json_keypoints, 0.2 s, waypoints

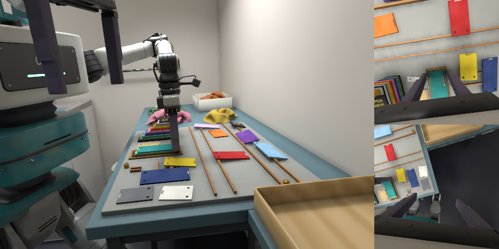R 359 -99 278, 0 0 -100, 0 -100 0, 128. L 350 253 42, 1 1 -100, 40 -92 -1, 68. Base. Camera 634 -413 294, -33 91 -26, 95 32 -7
{"right": {"points": [358.9, -99.7, 397.5, 358.9, -25.5, 277.6, 358.9, -173.5, 277.4]}, "left": {"points": [348.8, 251.5, 161.9, 367.7, 212.5, 41.7, 332.3, 293.1, 42.2]}, "base": [0.0, 0.0, 0.000]}

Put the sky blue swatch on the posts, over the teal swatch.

{"right": {"points": [358.8, -99.8, 397.6, 358.8, -25.5, 277.7, 358.8, -173.5, 277.4]}, "left": {"points": [349.1, 251.4, 202.2, 360.2, 230.7, 82.1, 340.9, 274.6, 82.3]}, "base": [-0.1, 0.0, 0.000]}
